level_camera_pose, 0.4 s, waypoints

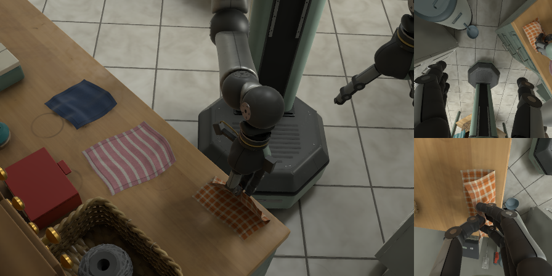R 116 872 495, -8 98 -15, 64 17 75, 0, tips 0 -6 146, 23 -3 145, 0 11 150, -23 -3 145. L 366 660 575, 0 100 0, -100 0 0, 126, tips 0 76 145, 23 -74 147, 0 -74 147, -23 -74 147. Camera 1740, 4 81 58, 100 -5 0
R529718374492598485564517575000t500500500i500500500m500500500r500500500 L592665394500600500400500500126t500500500i500500500m500500500r500500500

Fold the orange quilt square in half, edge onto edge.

R524725369495599489564511576000t500511495m500487495 L591665393500600500400500500126
